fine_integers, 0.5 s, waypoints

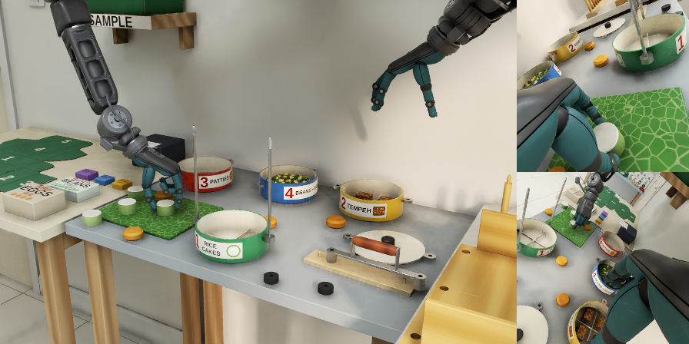R 299 -260 1041, 0 0 -100, -1 100 0, 96, tips 15 -12 123, 21 106 124, 4 106 125, -13 107 122. L 110 228 790, -8 -13 -99, -50 86 -7, 24, tips 15 -19 124, 15 -73 125, 6 -44 74, -10 -40 66. Base. Camera -814 -603 1294, 80 50 -33, 53 -85 0
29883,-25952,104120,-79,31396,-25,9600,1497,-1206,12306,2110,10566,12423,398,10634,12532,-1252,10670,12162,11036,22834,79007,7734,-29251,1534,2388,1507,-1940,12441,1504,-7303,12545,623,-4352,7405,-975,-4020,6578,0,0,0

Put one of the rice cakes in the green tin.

29884,-25949,104124,-78,31396,-24,9600,1492,-1200,12307,2112,10562,12425,393,10631,12533,-1256,10666,12164,9927,22255,83820,8056,-29179,1612,758,1504,-2553,12327,1559,-6865,12461,625,-4357,6998,-975,-4024,6172,-2,-5,0
